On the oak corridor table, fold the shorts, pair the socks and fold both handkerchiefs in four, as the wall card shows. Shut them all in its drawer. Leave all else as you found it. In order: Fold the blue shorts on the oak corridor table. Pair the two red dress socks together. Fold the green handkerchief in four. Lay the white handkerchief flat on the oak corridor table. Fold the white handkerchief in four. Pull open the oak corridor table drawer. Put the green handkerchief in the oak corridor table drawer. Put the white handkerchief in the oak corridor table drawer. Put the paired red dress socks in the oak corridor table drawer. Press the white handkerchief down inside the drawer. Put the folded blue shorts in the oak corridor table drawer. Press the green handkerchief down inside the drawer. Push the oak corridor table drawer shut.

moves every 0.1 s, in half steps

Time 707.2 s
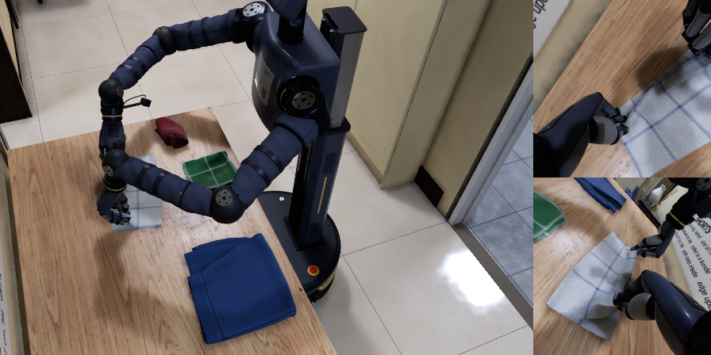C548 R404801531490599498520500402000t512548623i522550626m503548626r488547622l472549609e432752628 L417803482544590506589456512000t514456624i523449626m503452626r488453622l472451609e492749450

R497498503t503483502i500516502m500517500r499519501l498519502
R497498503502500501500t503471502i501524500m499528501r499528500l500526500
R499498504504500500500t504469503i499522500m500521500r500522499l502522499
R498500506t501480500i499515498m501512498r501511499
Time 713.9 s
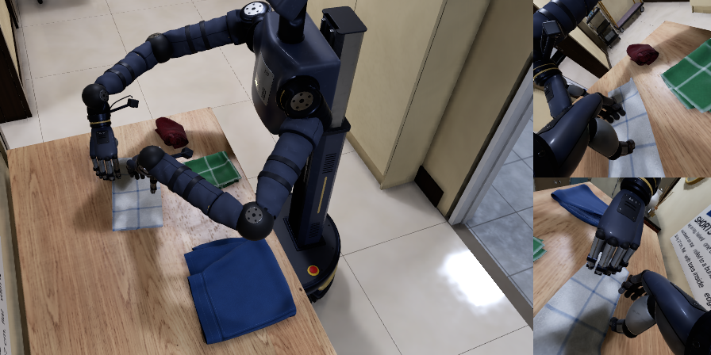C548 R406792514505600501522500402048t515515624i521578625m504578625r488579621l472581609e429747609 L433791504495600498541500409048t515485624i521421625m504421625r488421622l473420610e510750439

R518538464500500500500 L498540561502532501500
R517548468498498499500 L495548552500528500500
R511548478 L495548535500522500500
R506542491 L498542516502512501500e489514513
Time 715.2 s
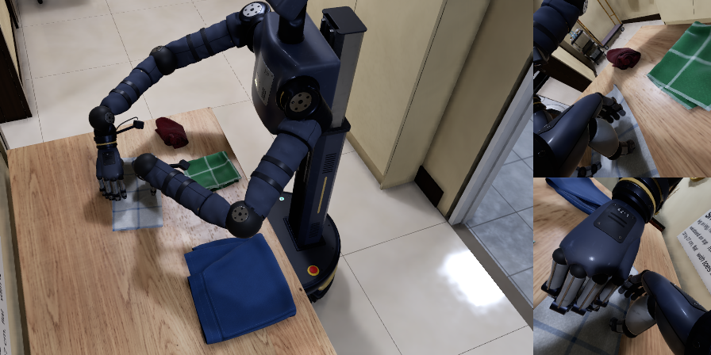C548 R409806508505600498522497403048t515515624i521578625m504578625r488579621l472581609e433754602 L432806514494600501522503403048t515485624i521421625m504421625r488421622l473420610e503758446

R499512502 L501514498502500501500
R500510500 L500512500
R500508500 L500508500
R500506500 L500504500
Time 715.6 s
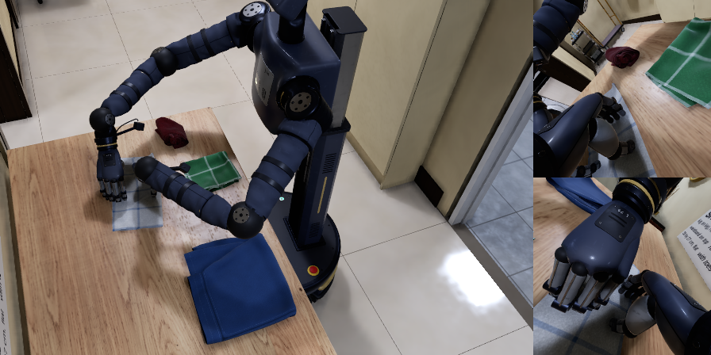C548 R409808509505600498523497403048t515515624i521578625m504578625r488579621l472581609e433755603 L432808514494600502522503403048t515485624i521421625m504421625r488421622l473420610e504759446

hold
hold
Rt501505500i500495500m500495500r500495500l500495500 Lt500494500i500505500m500505500r500505500l500503500
hold
Ri500495500l500495500 Lm500505500r500505500
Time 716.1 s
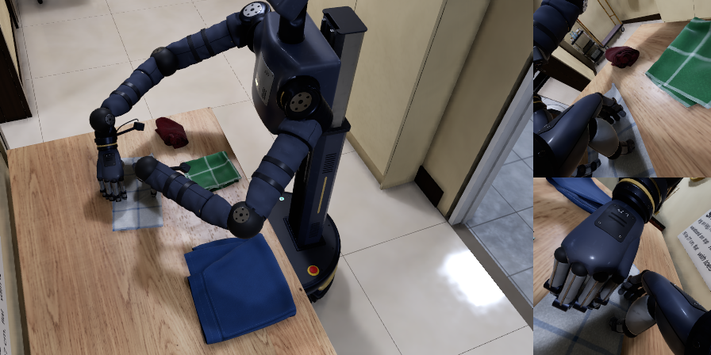C548 R409808508505600498522497403043t515517624i521574625m504574625r488575621l472577609e433755602 L432808514494600502522503403043t515483624i521425625m504425625r488425622l473422610e504759446

Rt500504500i500496500m500496500r500496500l500495500 Lt500495500i500504500m500505500r500506500l500503500
Rt500504500i500496500m500496500r500496500l500495500 Lt501495500i500504500m500505500r500506500
Ri500496500m500496500r500496500l500495500 Li500504500m500505500r500506500l500503500
Rt500504500i500496500m500496500r500496500l500495500 Lt501495500i500504500m500505500r500506500l500503500
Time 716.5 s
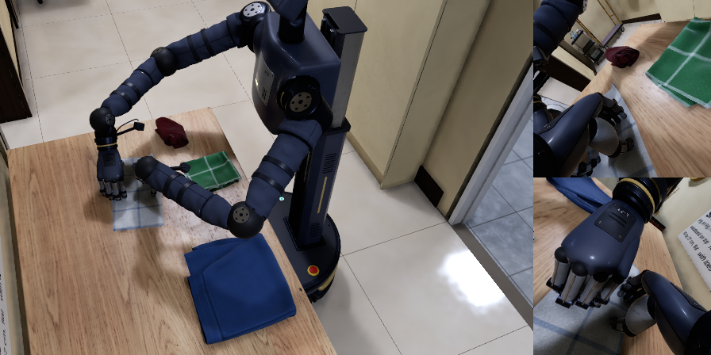C548 R409808509505600498522497403036t515519624i521569625m504570625r488571621l472571609e433755602 L432808514494600502522503403035t514480625i521430625m504431625r488432622l473425610e504759446

Rt500505500i500496500m500496500r500496500l500495500 Lt501494500i500504500m500505500r500506500l500504500
Ri500496500m500496500r500496500l500495500 Li500504500m500505500r500506500
Rt500505500i500496500m500496500r500496500l500495500 L499506502t500493499i500504500m500505500r500506500l500504500
Rt500505500i500496500m500496500r500496500l500495500 Lt500493499i500504500m500505500r500506500l500505500
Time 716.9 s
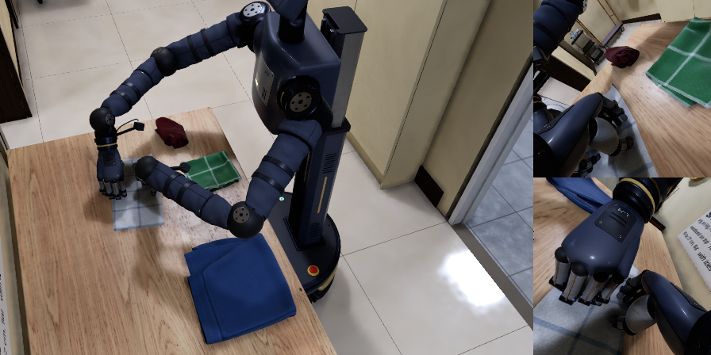C548 R409808508505600498522497403028t515521624i521564625m504565625r488566621l472565609e433755602 L432808514494600502522503403026t515477625i521435625m504437625r488439622l472429610e504759446

Rt500505500i500495500m500496500r500496500l500495500 Lt500493500i500504500m500505500r500506499l500505500
Rt500505500i500495500m500496500r500496500l500495500 Li500504500m500505500r500506499l500506499
Rt500506500i500495500m500495500r500496500l501495500 Lt501494500i500504500m500505500r500506500l500506499
Rt500506500i500495500m500495500r500496500l501495500 L500506500t501492499i500504500m500505500l500506500
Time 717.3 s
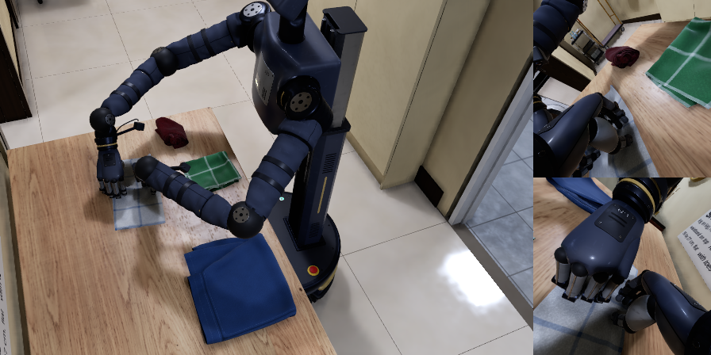C548 R409808508505600498522497403019t515526624i521558625m504560625r488561621l472558609e433755602 L432808514494600502522503403017t514474625i521440625m504443625r488447622l472437609e503759446

Rt500506500i500495500m500495500r500496500l500495500 Lt501491499i500504500m500505500r500505500l500504500
Rt500506500i500495500m500495500r500496500l500495500 Li500504500m500506500r500505500l500505500
Rt500507500i500494500m500495500r500496500l500495500 Lt500494500i500505500m500506500l500505500
Rt500507500i500494499m500495500r500496500l500495500 Lt500494500i500505500m501506500l500505500
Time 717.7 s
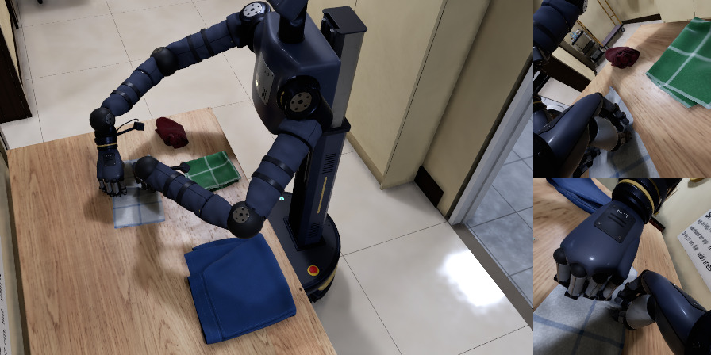C548 R409808508505600498522497403010t515530625i522555626m504554626r488556621l472552609e433755602 L432808514493600502522504403006t515467625i521444625m503448626r488453622l472443609e504759446

Rt500503499i499492498m500494500r500496500 Lt500493500i500505500m501505499l501505500
Ri499496499m500494500r500496500 Lt500492499i500506499l501505500
Rt501512498i499493498m500498499r500494500 Lt500491499i500506499m500502499l500505500
Rt502523493i499489495m501497497 Lm500501499
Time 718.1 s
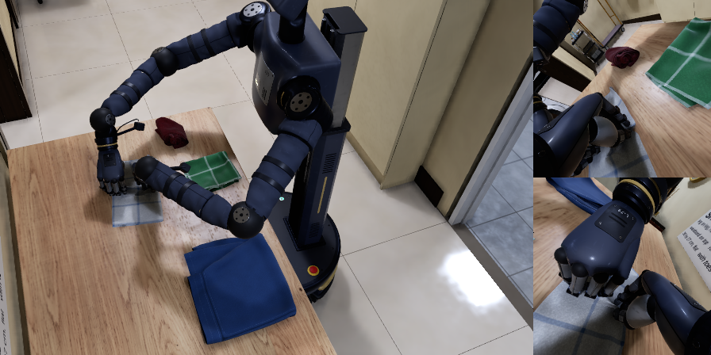C548 R410808508505600498523497403002t515533625i521551626m504549625r488550621l472549609e433755602 L432808514493600502522503403001t515465626i522447626m504451626r488453622l472449609e504759446

Rt504532487i498483493m501495496 Lt502482494i499509496m500505497l500502500
Rt505534484i497480491m501491495 Lt503470487i498515493m501509495
Lt505462481i497520491m501512494
Rt504534484 Li497520491
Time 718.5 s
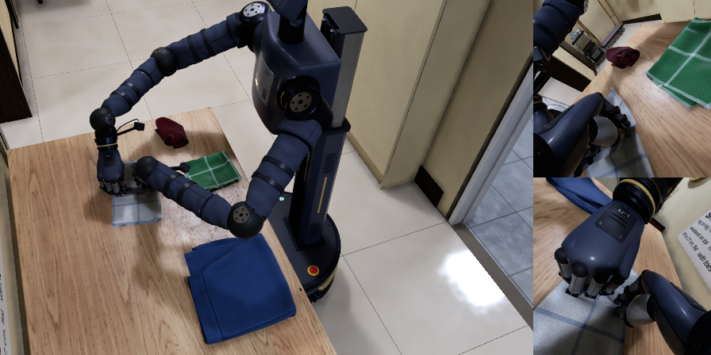C548 R410808508505600498523496403000t515536624i522550626m504551625r487548622l472549609e433756602 L432808514493600502522504403000t515462625i522449626m505450627r488453622l472451609e504759446

hold
Rm501489495
hold
hold
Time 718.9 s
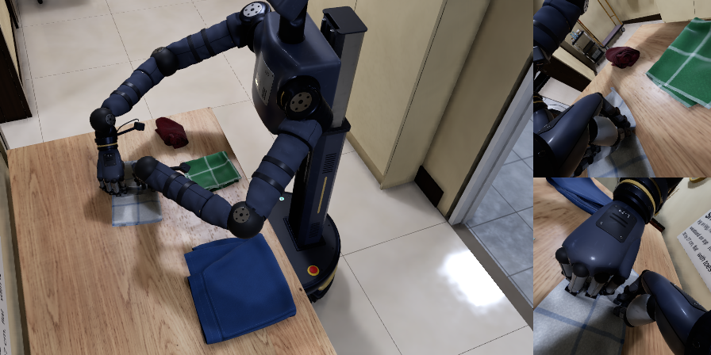C548 R410808508505600498523496403000t515536624i522550626m504551626r487548622l472549609e433756602 L432808514494600502522503403000t516462625i521450626m506451627r488453622l472451609e504759446

Rt504535484 Lm499512493
hold
R497506501501500498500i496480491
hold
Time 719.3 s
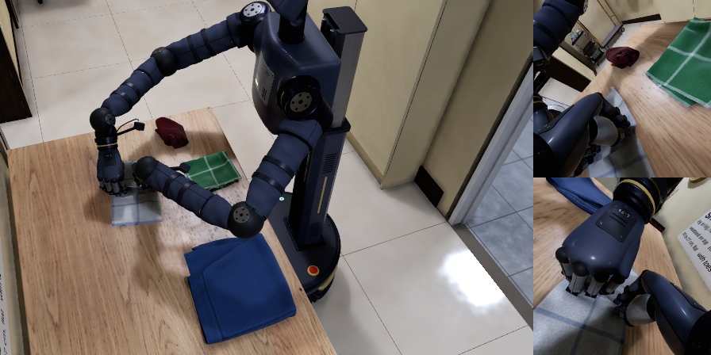C548 R409808508506600497523496403000t515536625i522550626m504551626r487548622l472549609e433756602 L432808514493600502522503403000t516462625i521449626m505451626r488453622l472451609e504759446

Lt503464482
R499508502
Rm501488494
hold
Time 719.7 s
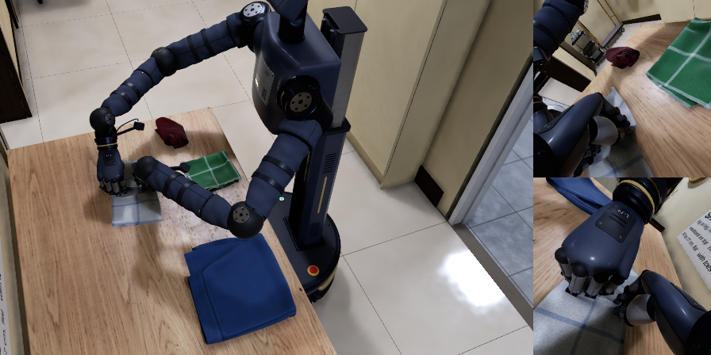C548 R410808508506600497523496403000t515536625i522550626m504551626r487548622l472549609e433756603 L432808514493600502522504403000t517461625i521448626m505451626r488453622l472451609e504759446

hold
hold
hold
hold
hold
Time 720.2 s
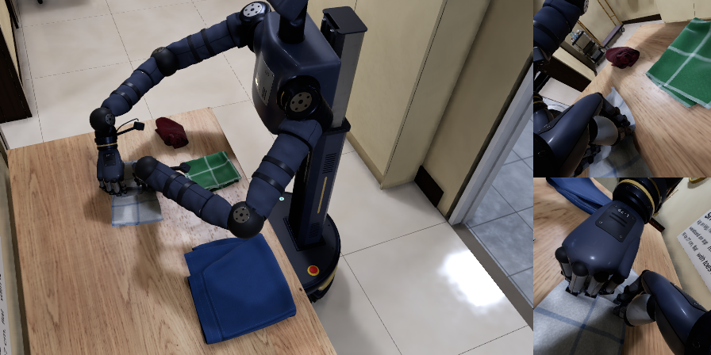C548 R409808508506600497523496403000t515536625i522550626m505551626r487548622l472549609e433756603 L432808514493600502522504403000t517461625i522448626m505451626r488453622l472451609e504759446

hold
hold
hold
hold
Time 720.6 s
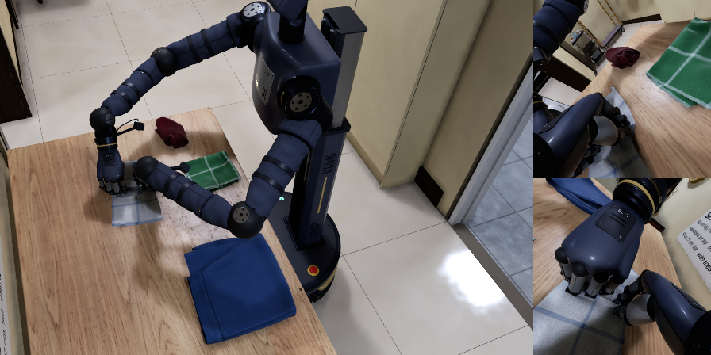C548 R409808508506600497523496403000t515536625i522550626m505551626r487548622l472549609e433756603 L432808514493600502522504403000t517461625i521448626m505451626r488453622l472451609e504759446

hold
hold
hold
hold
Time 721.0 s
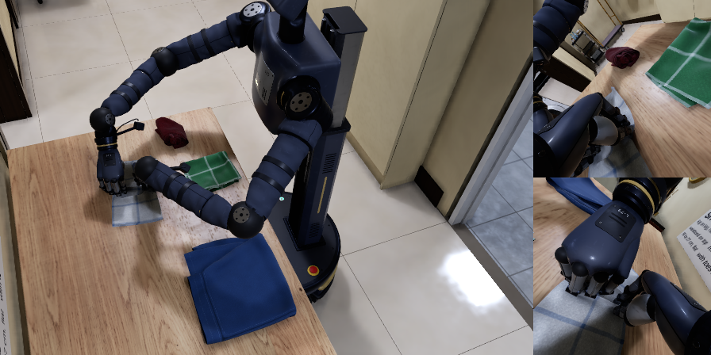C548 R409808508506600497523496403000t515536625i522550626m505551626r487548622l472549609e433756603 L432808514493600502522504403000t517461625i521448626m505451626r488453622l472451609e504759446

hold
hold
hold
hold
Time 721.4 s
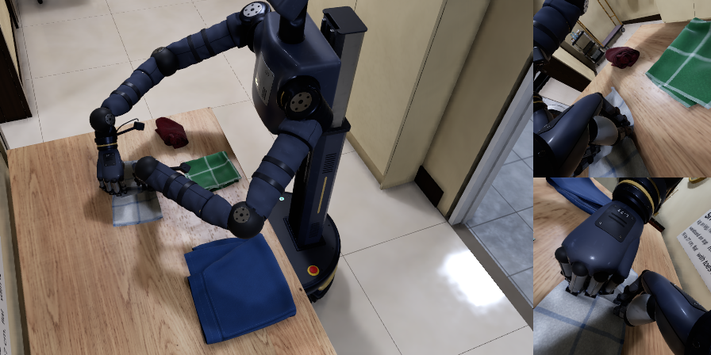C548 R409808508506600497523496403000t515536625i522550626m505551626r487548622l472549609e433756603 L432808514493600502522504403000t518461625i521448626m505451626r488453622l472451609e504759446

hold
hold
hold
hold
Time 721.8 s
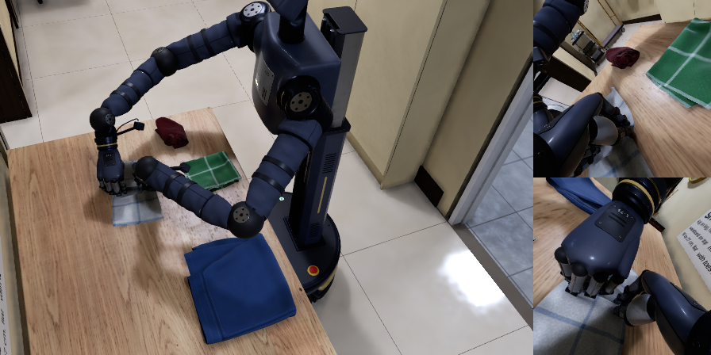C548 R409808508506600497523496403000t515536625i522550626m505551626r487548622l472549609e433756603 L432808514493600502522504403000t518461625i521448626m505451626r488453622l472451609e504759446

hold
hold
hold
hold
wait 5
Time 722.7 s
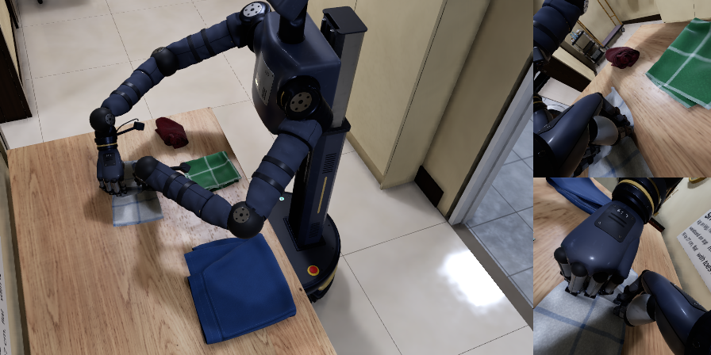C548 R409808508506600497523496403000t515536625i522550626m505551626r487548622l472549609e433756603 L432808514494600502522504403000t518461625i521448626m505452626r488453622l472451609e504759446

R499500502 L498498499
R499490502 L498488499
R497478501 L500476500
R500466500 L500466500
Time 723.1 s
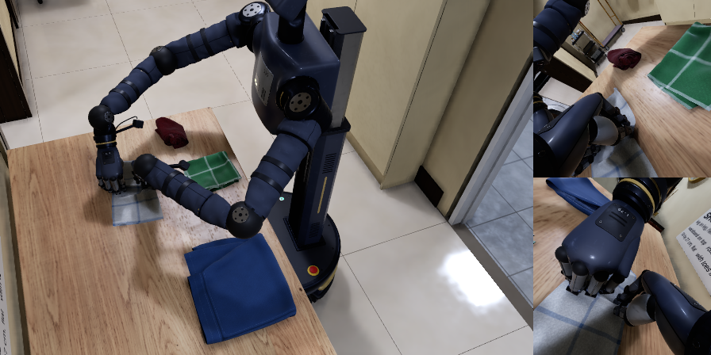C548 R409805509506600498522497403000t515536625i522550626m505552627r488548621l472549609e433755603 L432804514494600502522503403000t518461625i521448626m505452626r488453622l472451609e503758446

R503462499e490476503 L502462501
R501464498502500501500 L502464501
R498466499 L500466500498500499500
R500468500 L500468500
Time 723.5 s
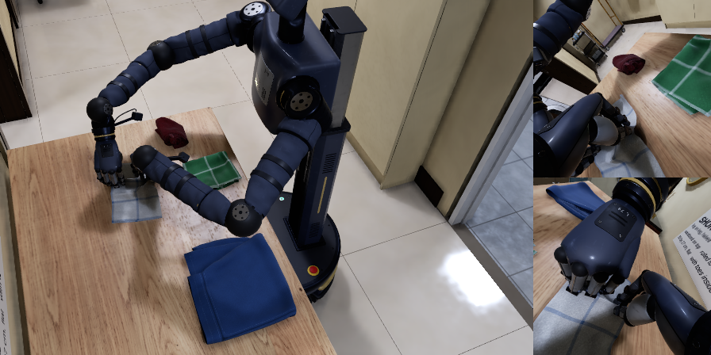C548 R409797508506600499522497403000t515536625i522550626m505552627r488548621l472549609e431750603 L432797514494600501523503403000t518461625i521448626m505452626r488453622l472451609e503755445

R500468500 L501468503
R502472501502500501500 L501472503
R500478500 L500480500498500499500
R500484500 L500486500
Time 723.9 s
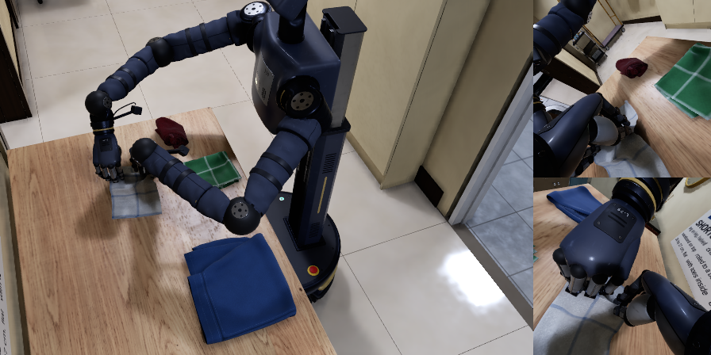C548 R409792508505600499522498403000t515536625i522550626m505552627r488548621l472549609e430747604 L432792514494600500523502403000t518461625i521448626m505452626r488453622l472451609e501752444

L500492500
hold
hold
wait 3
L502502501
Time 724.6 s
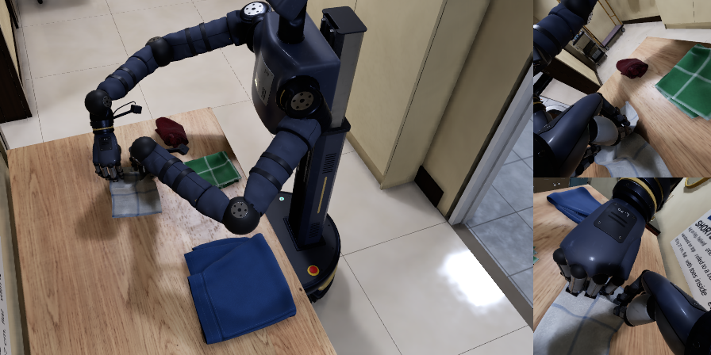C548 R409791508505600499523498403000t515536625i522550626m505552627r488548621l472549609e430747604 L432791514494600500522502403000t518461625i521448626m505452626r488453622l472451609e501752444

hold
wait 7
R500498500 L500498500
R500488500 L500488500
R500476500 L500478500
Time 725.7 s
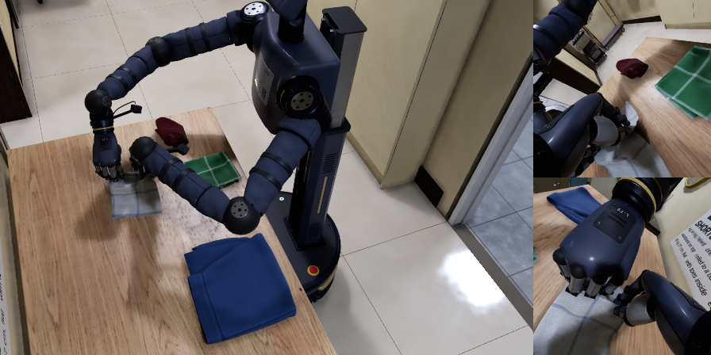C548 R409790508505600499523498403000t515536625i522550626m505552627r488548621l472549609e430746604 L432790514494600500522502403000t518461625i521448626m505452626r488453622l472451609e501752444

R500464500 L502466501
R500458500502498501500 L502460501498500499500
R500458500 L502458501
R503460499 L502458501498498499500
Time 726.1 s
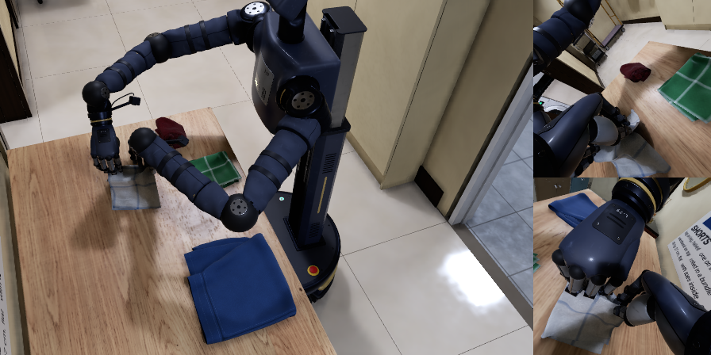C548 R409782508505600500523499403000t515536625i522550626m505552627r488547621l472549609e429743603 L432782514494600499523501403000t518461625i521448626m505452626r488453622l472451609e500748444

R503460499503500499500 L503460499
R505460498502498501500 L506462500e496476494
R510462495e495474496 L511462500500498500500
R517464496500496500500 L517464500500496500500
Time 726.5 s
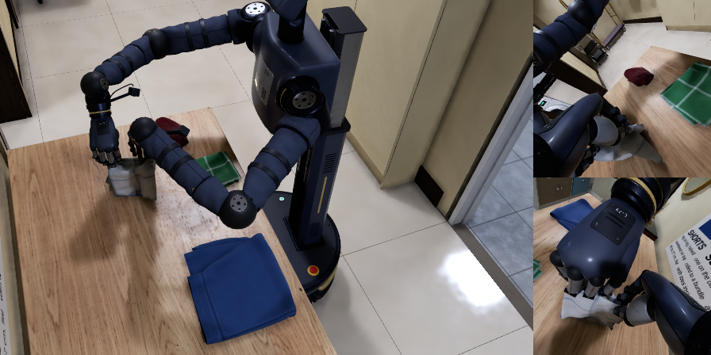C548 R411774508505600501524500403000t515536625i522550626m505552627r488547621l472549609e428738602 L434774514494600499524500403000t518461625i521448626m505452626r488453622l472451609e499744443

R520468497 L522468500500496500500
R522474498500496500500 L522474500
R518480498 L517480500501498498500
R513486501 L513488501
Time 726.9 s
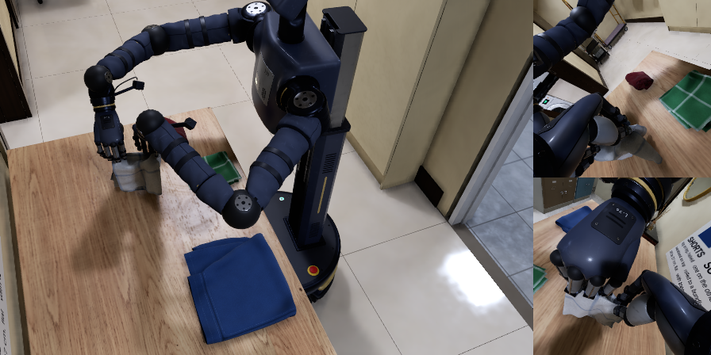C548 R415768507505600501527500404000t515536625i522550626m505552627r488547621l472549609e428735603 L438768513495600499526500403000t518461625i521448626m505452626r488453622l472451609e501741441

R506492500 L506494500
hold
hold
hold
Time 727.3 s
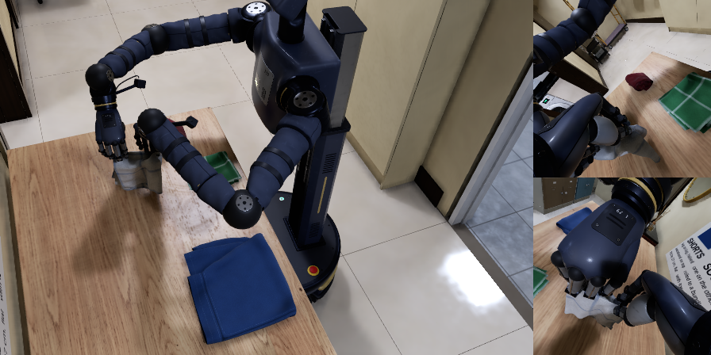C548 R416767507505600501527500404000t515536625i522550626m505552627r488547621l472549609e428735603 L438767513495600499526500404000t518461625i521448626m505452626r488453622l472451609e502741440

hold
hold
hold
hold
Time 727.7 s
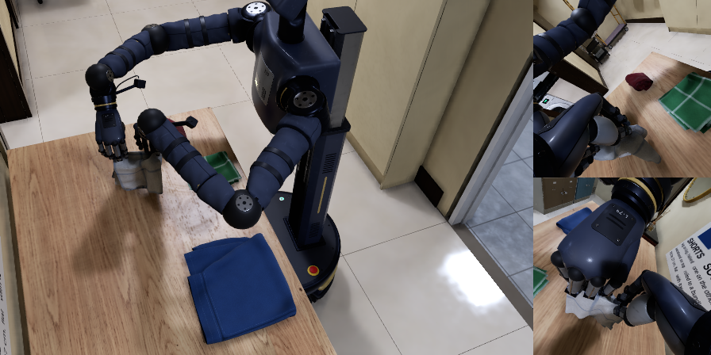C548 R416767507505600501527500404000t515536625i522550626m505552627r488547621l472549609e428735603 L438767513495600499526500404000t518461625i521448626m505452626r488453622l472451609e502741440

hold
R500500500
hold
hold
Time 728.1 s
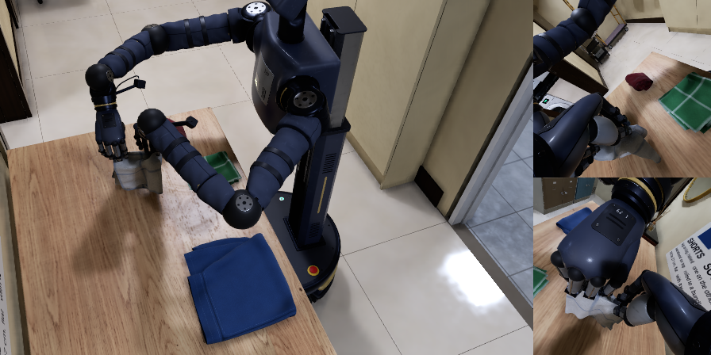C548 R416767507505600501527500404000t515536625i522550626m505552627r488547621l472549609e428735603 L438767513495600499526500404000t518461625i521448626m505452626r488453622l472451609e502741440

hold
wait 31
R508498486498498499500 L507498488498498499500
R516496470496498499500 L515496472496498499500
R524494456496498499500 L523494457496498500500
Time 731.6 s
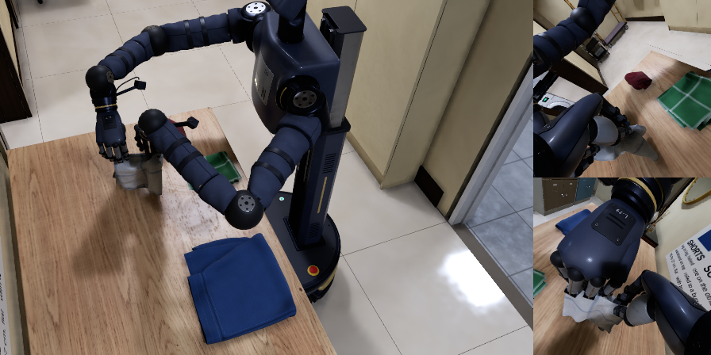C548 R417767504505600500527498404000t515536625i522550626m505552627r488547621l472549609e428735600 L440767511495600498527499404000t518461625i521448626m505452626r488453622l472451609e504740439

R527492448496498499500 L529494449494498498500
R529492443494498498500 L530492445493498497500
R529492443492500499500 L528492444493498497500
R528494444492500499500e512492459 L527492446494498498500
